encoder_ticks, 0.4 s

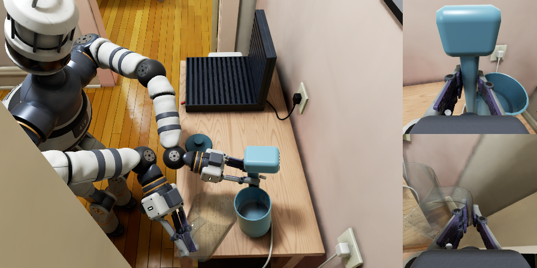R joints 159 26 36 107 -119 -76 86, 571 -307 940, 66 -59 -46, -36 -79 50, 9. L joints 125 -14 53 59 -149 -66 115, 687 -52 911, 98 12 -13, 12 -99 0, 28. Torso joints 375. Camera 667 -494 1654, -18 58 -80, 96 29 0
3854,2346,2461,3262,698,1179,3024,9,3473,1886,2647,2715,356,1293,3354,28,375

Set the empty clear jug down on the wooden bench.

3792,2372,2505,3340,700,1113,3339,0,3454,1870,2682,2579,473,1394,3195,0,376
